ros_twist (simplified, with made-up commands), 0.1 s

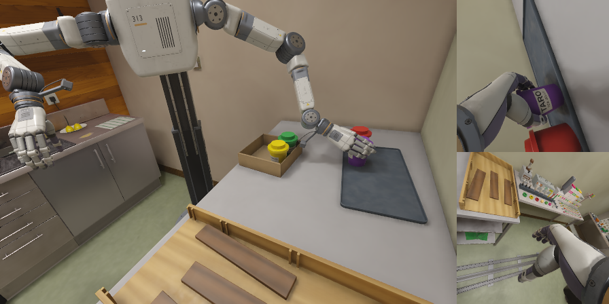R 431 -319 287, 1 0 -100, 97 26 0, 91, tips 15 -6 125, 21 100 126, 4 99 126, -13 100 122, -28 99 105. L 360 694 66, -1 84 -54, -100 1 3, 64, tips 19 -4 125, 21 -83 126, 2 -83 125, -13 -104 122, -28 -103 103. Base. Camera 1010 143 512, -88 5 -48, 13 98 -13

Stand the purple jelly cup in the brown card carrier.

right_twist: {linear: {x: 0.000, y: 0.000, z: 0.000}, angular: {x: 0.00, y: 0.00, z: 0.00}}
right_gripper: {position: 0.090}
right_thumb: {thumb_x: 0.000, thumb_y: 0.000, thumb_z: 0.000}
right_index: {index_x: 0.000, index_y: 0.000, index_z: 0.000}
right_middle: {middle_x: 0.000, middle_y: 0.000, middle_z: 0.000}
right_ring: {ring_x: 0.000, ring_y: 0.000, ring_z: 0.000}
right_little: {little_x: 0.000, little_y: 0.000, little_z: 0.000}
left_twist: {linear: {x: 0.000, y: 0.000, z: 0.000}, angular: {x: 0.00, y: 0.00, z: 0.00}}
left_gripper: {position: 0.049}
left_thumb: {thumb_x: 0.000, thumb_y: 0.000, thumb_z: 0.000}
left_index: {index_x: 0.000, index_y: 0.000, index_z: 0.000}
left_middle: {middle_x: 0.000, middle_y: 0.000, middle_z: 0.000}
left_ring: {ring_x: 0.000, ring_y: 0.000, ring_z: 0.000}
left_little: {little_x: 0.000, little_y: 0.000, little_z: 0.000}
cmd_vel: {linear: {x: 0.000, y: 0.000}, angular: {z: 0.00}}
